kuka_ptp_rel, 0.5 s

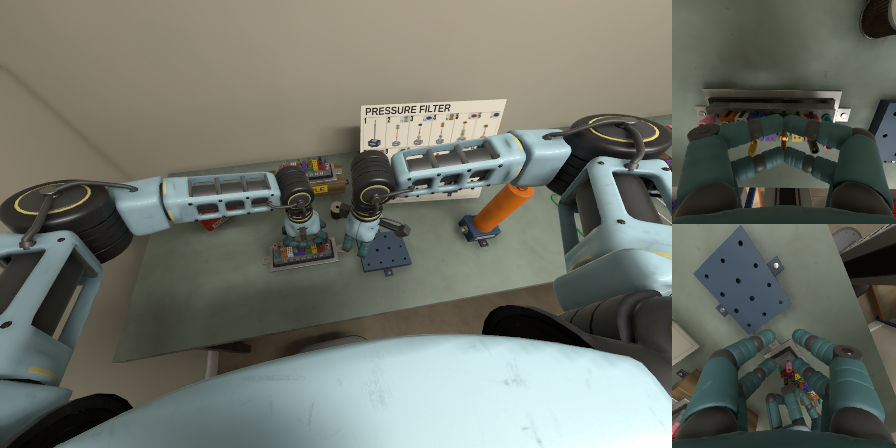R joints 87 45 -100 126 -99 81 118, 354 -117 136, -1 0 -100, -82 58 0, 17, tips 19 -17 131, 19 16 131, -19 17 131, -19 -17 131. L joints 80 18 -103 94 -101 75 -12, 421 12 65, 0 0 -100, -1 -100 0, 0, tips 19 6 109, 19 -7 109, -19 -6 108, -19 6 108. Torso joints 798. Base. Head -11 58. Camera 123 -14 623, 51 -10 -85, -19 -98 0

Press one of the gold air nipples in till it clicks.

R: PTP_REL {A1 0.01, A2 0.06, A3 0.01, A4 -0.04, A5 0.05, A6 -0.01, A7 -0.10}
R: GRIP(16.7)
L: PTP_REL {A1 1.54, A2 6.36, A3 -1.19, A4 5.17, A5 0.18, A6 -0.82, A7 -1.25}
L: GRIP(0.6)
